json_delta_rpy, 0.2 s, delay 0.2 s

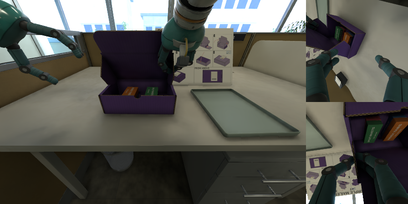R 528 -58 140, 65 6 -76, 1 100 8, 0, tips 0 -11 144, 12 2 144, -12 5 145. L 485 247 156, 25 -57 -78, -27 74 -62, 90, tips 0 54 146, 12 -53 147, -12 -52 147. Base. Head 0 32. Camera 190 0 222, 85 0 -53, 0 -100 0

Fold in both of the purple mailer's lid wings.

{"left": {"position": {"x": 16.7, "y": -20.9, "z": -7.1}, "rotation": {"roll": -9.7, "pitch": 11.1, "yaw": 1.8}, "grip": 0.72}}
